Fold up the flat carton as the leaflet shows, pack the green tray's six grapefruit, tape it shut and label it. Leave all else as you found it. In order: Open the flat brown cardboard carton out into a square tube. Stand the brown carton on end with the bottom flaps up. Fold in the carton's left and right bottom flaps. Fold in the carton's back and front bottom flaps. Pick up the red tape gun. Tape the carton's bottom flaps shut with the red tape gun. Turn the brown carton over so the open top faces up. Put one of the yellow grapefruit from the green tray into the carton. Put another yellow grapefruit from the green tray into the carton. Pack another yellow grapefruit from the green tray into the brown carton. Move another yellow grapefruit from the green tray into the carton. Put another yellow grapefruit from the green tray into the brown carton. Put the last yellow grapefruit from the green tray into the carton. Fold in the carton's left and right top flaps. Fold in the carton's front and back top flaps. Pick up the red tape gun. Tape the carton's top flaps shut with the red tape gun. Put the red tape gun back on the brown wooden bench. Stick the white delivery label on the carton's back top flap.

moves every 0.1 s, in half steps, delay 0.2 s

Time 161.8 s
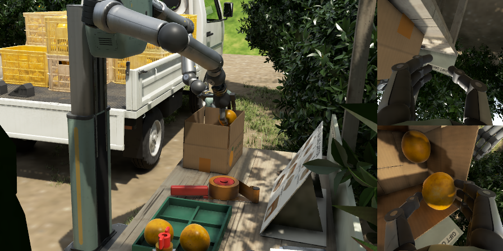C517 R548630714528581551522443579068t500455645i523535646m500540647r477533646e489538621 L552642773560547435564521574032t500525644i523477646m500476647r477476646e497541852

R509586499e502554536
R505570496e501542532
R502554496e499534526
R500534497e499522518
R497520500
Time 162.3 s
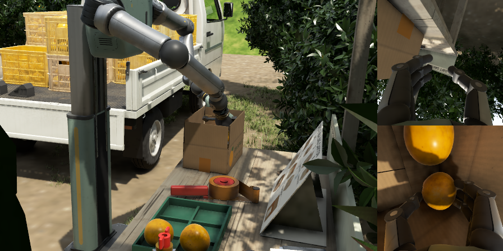C517 R551653715528581551522443579068t500455645i523535646m500540647r477533646e489551630 L552642773560546435564521574032t500525644i523477646m500476647r477476646e497541852

R497508500
hold
hold
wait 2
R498496497
R496494495
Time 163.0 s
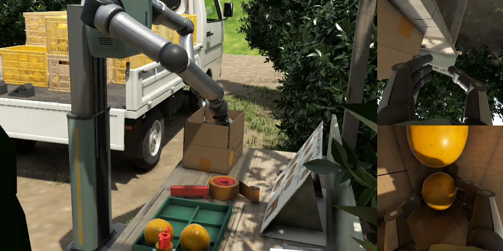C517 R551656715528581551522443579068t500455645i523535646m500540647r477533646e489553631 L552642773560546435564521574032t500525644i523477646m500476647r477476646e497541852

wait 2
R496496498
hold
R498498497t500520497i500490498m500487498r500494499
R499498498t500508500i500496500m500494500r500497500
R497496500t500499500i500501500m500501500r500501500
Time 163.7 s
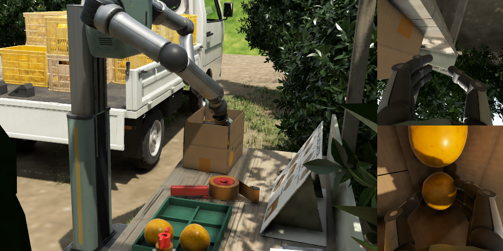C517 R551656715528581551522443579068t500454645i523535646m500541647r477533646e488553630 L552642773560546435564521574032t500525644i523477646m500476647r477476646e497541852

R497494500
R496490498i500501500m500501500r500501500
R488468494t500499500i500501500m500501500r500502500
R479436491t500497500i500507500m500504500r500507500
R475408489t500493500i500512500m500507500r500514500e497446455
R472390488t500491500i500514500m500510500r500516500e496434454
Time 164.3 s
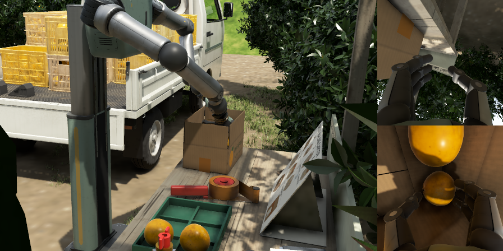C517 R549650714528581551522443579072t500453645i523537646m500542647r477535646e488549626 L552642773560546435564521574032t500525644i523477646m500476647r477476646e497541852

R473384490t500490500i500513500m500510500r500515500e495428456
R479388491t500493500r500509500
R484392492t500497500
R487394489t500501500
R509416461494508502500e492436479
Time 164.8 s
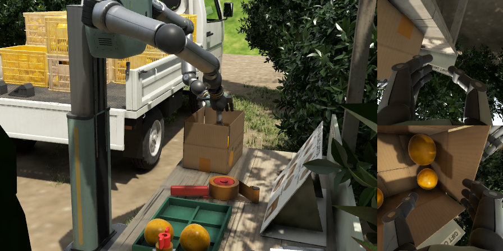C517 R543621711529581551521443579094t500442645i523554647m500554647r477554647e485531614 L552642773560546435564521574032t500525644i523477646m500476647r477476646e497541852

R536446427488520504500
R537468401488522507500
R523482386489520505500
R507492381490518503500e459478458
R496498379490516503500e455480456
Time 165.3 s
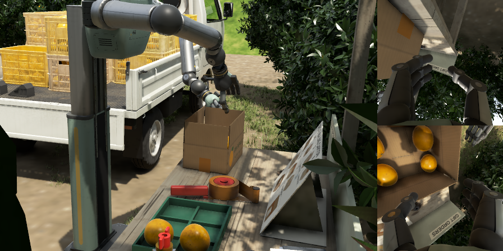C517 R549604693532586540534450580093t500444645i523555647m500555647r477555647e480519606 L552642773560546435564521574032t500525644i523477646m500476647r477476646e497541852

R489502377490514503500e449488458
R484506380492514503500e449494461
R481506383492514503500e443496460
R481506383492512503500e446494463 Le505498496
R474512383492512503500e448498469
